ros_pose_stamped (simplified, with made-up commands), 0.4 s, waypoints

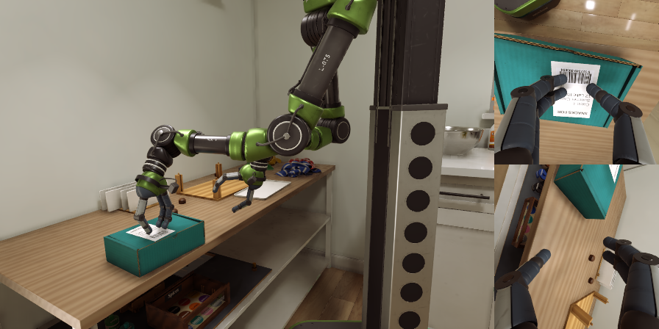R 433 -36 108, 77 8 -63, 63 7 78, 79, tips 0 -49 145, 12 47 147, -12 47 147. L 604 174 96, 0 0 -100, 46 89 0, 28, tips 0 23 145, 12 -22 147, -12 -22 147. Base. Camera 299 957 407, 6 -98 -18, -100 -5 -3
right_pose: {position: {x: 0.4329, y: -0.0362, z: 0.1076}, orientation: {x: 0.602, y: 0.673, z: 0.319, w: 0.288}}
right_gripper: {position: 0.0789}
right_thumb: {thumb_x: 0.0000, thumb_y: -0.0487, thumb_z: 0.1454}
right_index: {index_x: 0.0115, index_y: 0.0472, index_z: 0.1470}
right_middle: {middle_x: -0.0115, middle_y: 0.0474, middle_z: 0.1469}
left_pose: {position: {x: 0.6041, y: 0.1744, z: 0.0959}, orientation: {x: 0.235, y: 0.972, z: 0.000, w: 0.001}}
left_gripper: {position: 0.0282}
left_thumb: {thumb_x: 0.0000, thumb_y: 0.0233, thumb_z: 0.1453}
left_index: {index_x: 0.0115, index_y: -0.0222, index_z: 0.1466}
left_middle: {middle_x: -0.0115, middle_y: -0.0218, middle_z: 0.1465}
base: {forward: 0.0000, left: 0.0000, turn_left: 0.000}

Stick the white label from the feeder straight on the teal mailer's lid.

right_pose: {position: {x: 0.4225, y: -0.0392, z: 0.1135}, orientation: {x: 0.601, y: 0.673, z: 0.320, w: 0.289}}
right_gripper: {position: 0.0796}
right_thumb: {thumb_x: 0.0000, thumb_y: -0.0490, thumb_z: 0.1454}
right_index: {index_x: 0.0115, index_y: 0.0476, index_z: 0.1470}
right_middle: {middle_x: -0.0115, middle_y: 0.0477, middle_z: 0.1468}
left_pose: {position: {x: 0.5922, y: 0.1802, z: 0.0874}, orientation: {x: 0.235, y: 0.972, z: 0.000, w: 0.001}}
left_gripper: {position: 0.0281}
left_index: {index_x: 0.0115, index_y: -0.0221, index_z: 0.1466}
left_middle: {middle_x: -0.0115, middle_y: -0.0216, middle_z: 0.1466}
base: {forward: -0.0001, left: 0.0000, turn_left: 0.000}
